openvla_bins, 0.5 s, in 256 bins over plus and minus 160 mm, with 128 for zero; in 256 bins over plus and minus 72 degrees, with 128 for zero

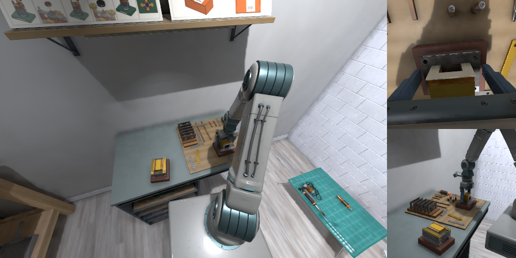R 205 91 846, 0 67 74, 96 -22 19, 104. Base. Camera 749, 0 -68 -73

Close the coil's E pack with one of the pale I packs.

135 107 95 128 128 128 240 128 128 128
